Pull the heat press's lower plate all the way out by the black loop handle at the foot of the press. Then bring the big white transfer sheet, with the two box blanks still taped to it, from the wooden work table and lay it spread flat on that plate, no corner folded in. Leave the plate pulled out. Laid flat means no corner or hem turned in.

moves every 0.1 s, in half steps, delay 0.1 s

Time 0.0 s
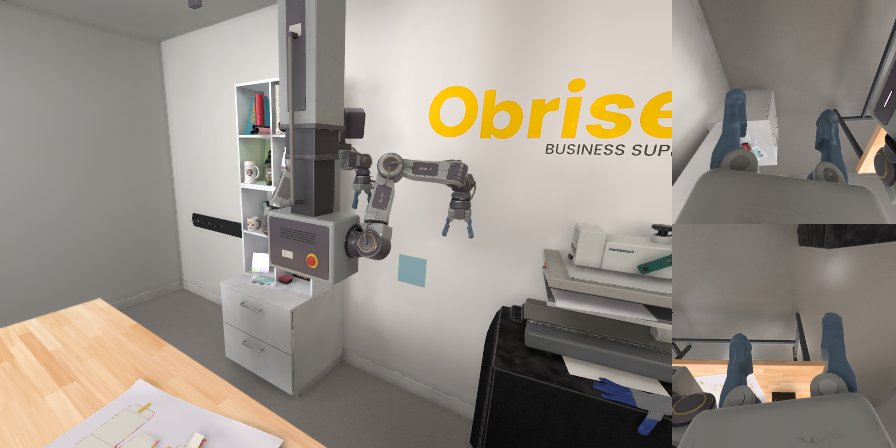C512 R608572531502600503594499467072e547514531 L530558595504600497418501443072e463512583

hold
R500494500 L500494500
R500482500e500482500 L500482500e500482500
R500464500e500464500 L500464500e500464500
R500446500e500448498 L500446500e500448498
R500436500e500440494 L500436500e500444498
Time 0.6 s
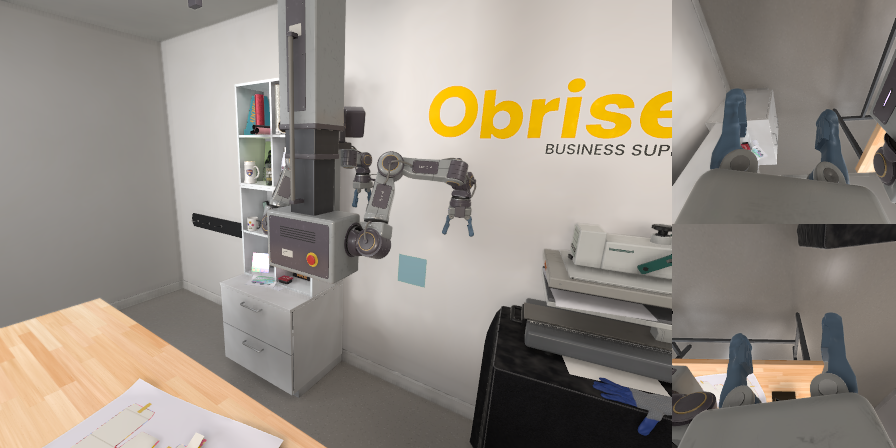C512 R608570531502600503594499467072e546512531 L530557595504600497418501443072e463510582

R500434500e500440494 L500434500e501442496
R500438500e499440496 L500438500e500442498
R500442500e500442500 L500442500e500442500
R500452500e502446509 L500452500e499442504
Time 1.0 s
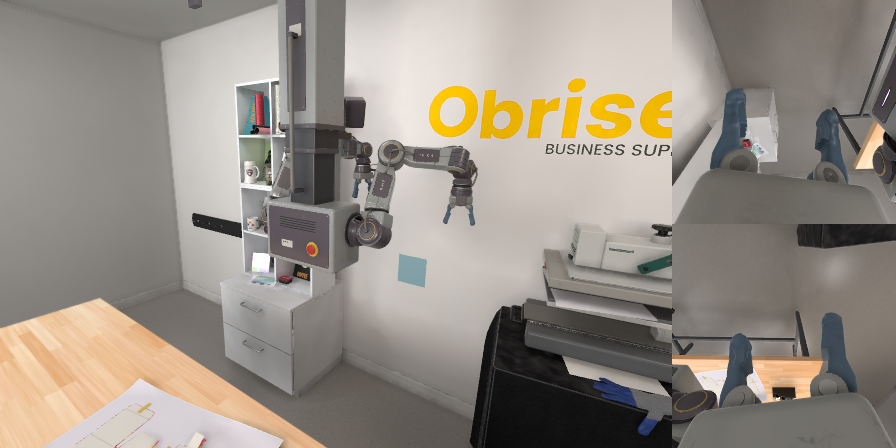C512 R608559531502600503594499467072e546502530 L530546595504600497418501443072e463501582

Re501460511 Le499458504
hold
hold
hold
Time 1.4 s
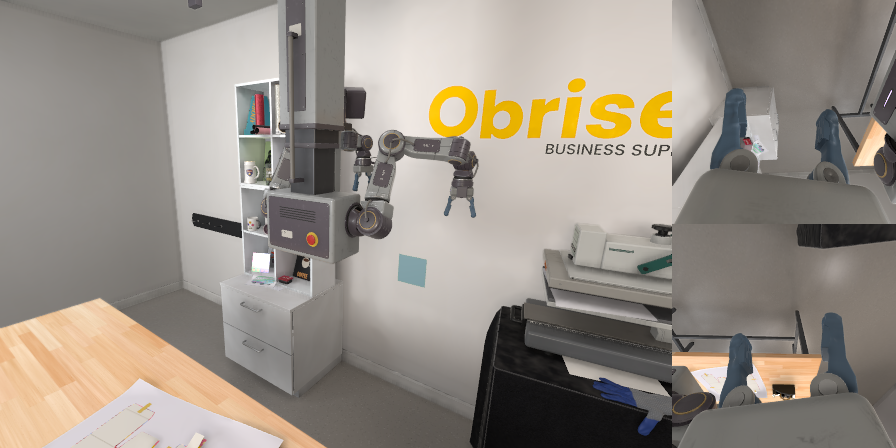C512 R608554531502600503594499467072e547495531 L530540595504600497418501443072e463494583

L500498500
R500498500
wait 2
B499498504
B497493512
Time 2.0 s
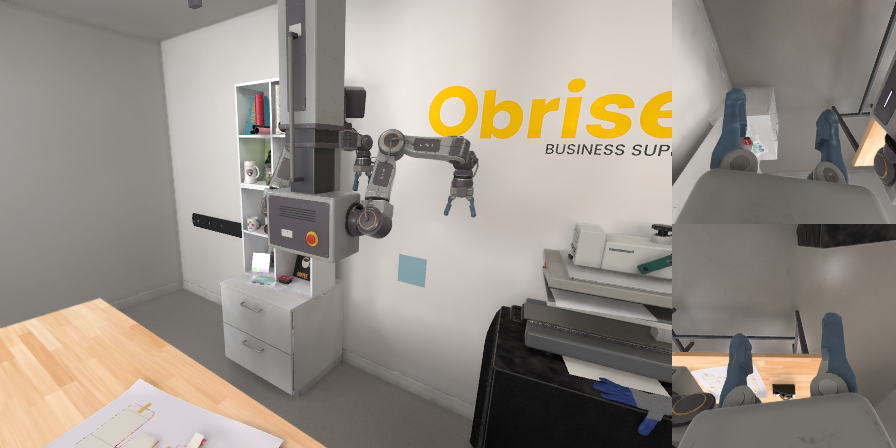C512 R608553531502600503594499467072e547495531 L530540595504600497418501443072e462493583

B495488522
B494482531
B492477540
B491473548
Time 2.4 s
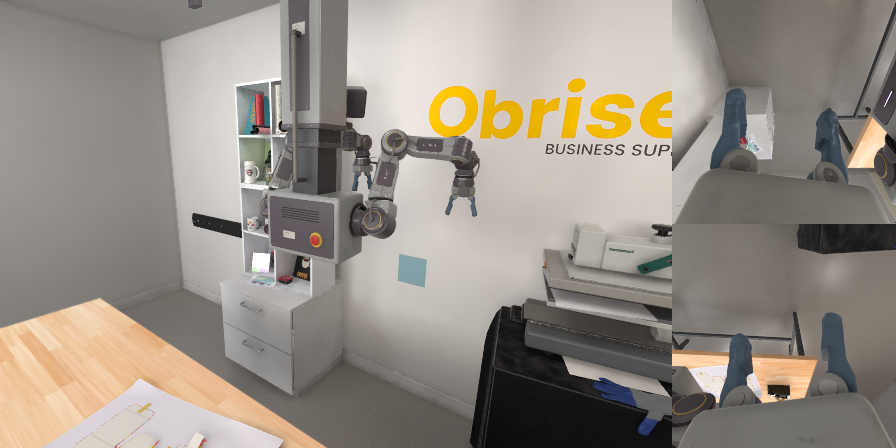C512 R610553535502600503596499472072e549495531 L529540593504600497421501438072e462493577

B489469555
B488464562
B487461568
B487458573
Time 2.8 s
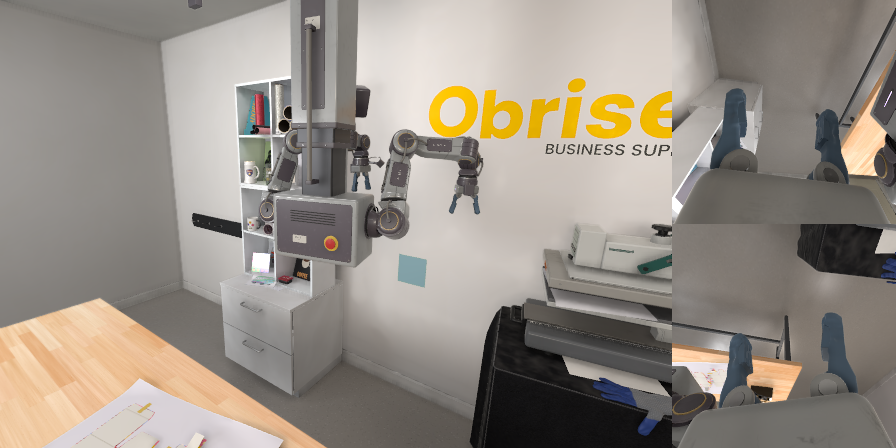C512 R617553544501600503599499488072e557495531 L527540589505600497432501426072e464493562

B486456577
B486455579
B485454581
B485453582
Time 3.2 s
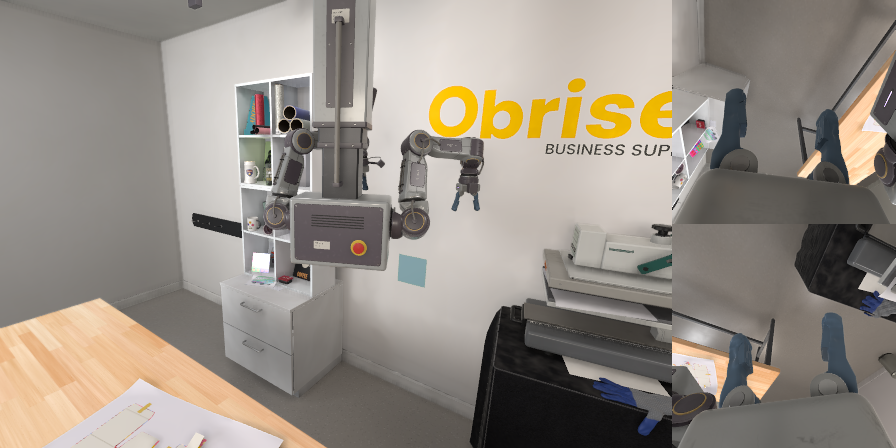C512 R624553559501600503599499511072e568495533 L526540583505600499451501413072e470493542

B485453582
B486454580
B486456577
B487458573
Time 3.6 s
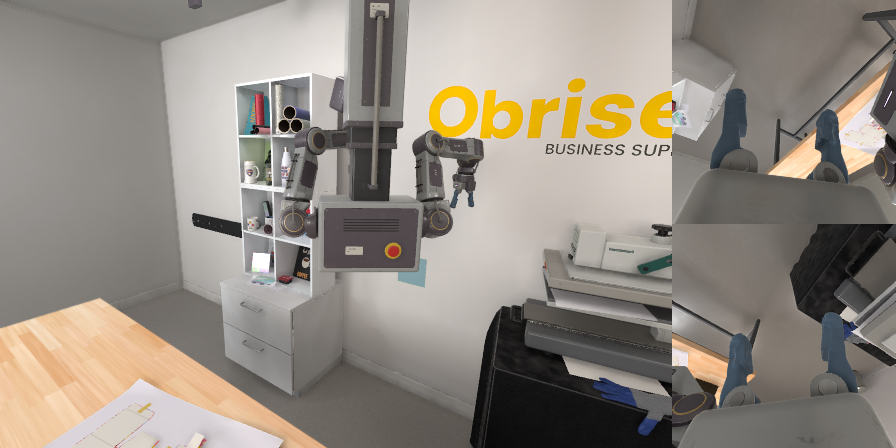C512 R626553575500600503595499532072e579495538 L526540576505600500471501404072e482493523

B487461568
B488464562
B489468556
B491473549
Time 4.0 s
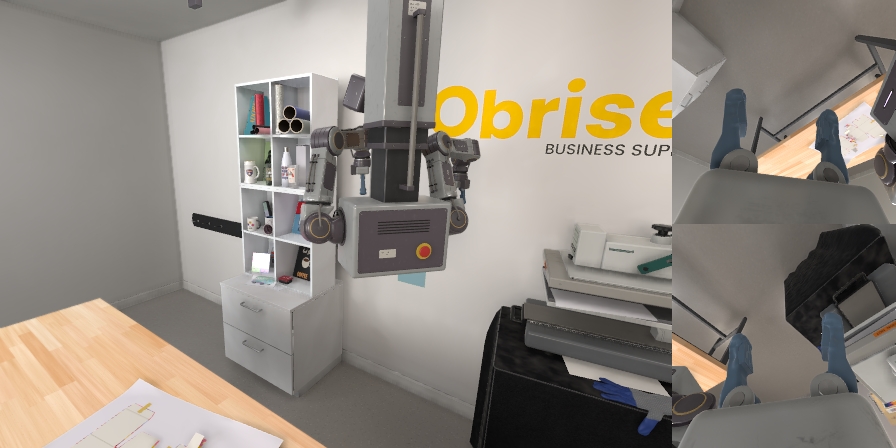C512 R626553592499600503584499554072e588495544 L528540570505600501494501400072e495493509

B492478540
B494482532
B494488523
B496495513
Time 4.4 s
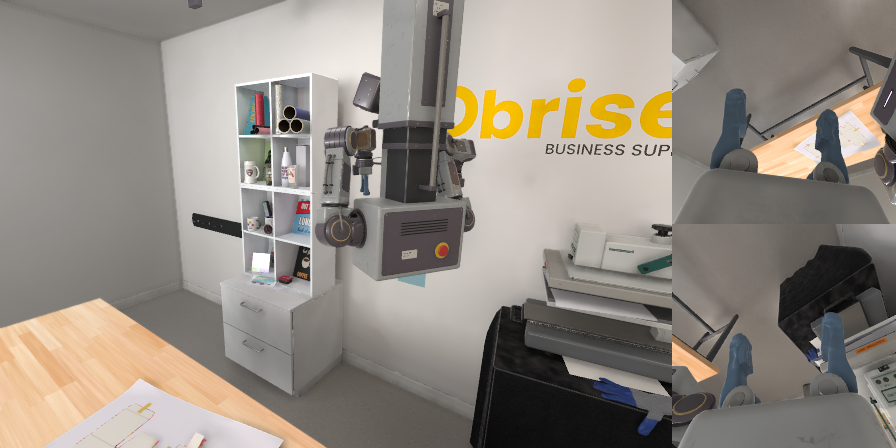C512 R623553601499600503577499564072e592495549 L529540567505600502507501400072e505493503

hold
hold
hold
hold
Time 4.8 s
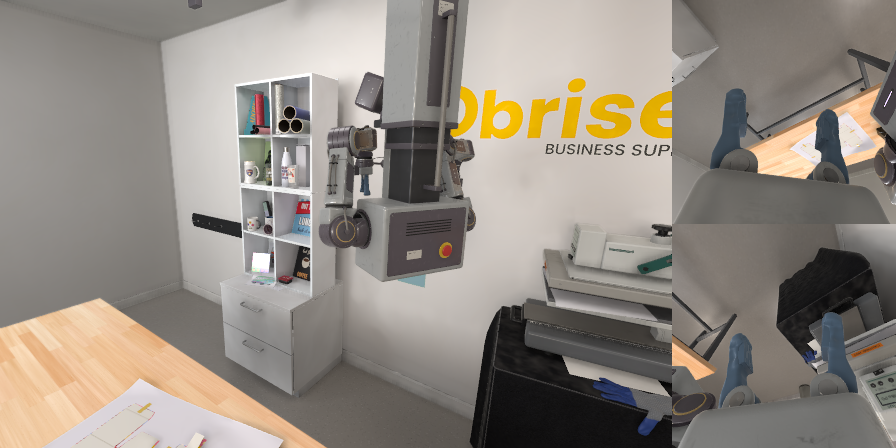C512 R622553602499600503575499566072e592495549 L529540566505600502509501400072e506493501

hold
R500502502500498500500
R500512508500492502500
R498530518500482506500
R496552532501470511500
R495576544502458515500
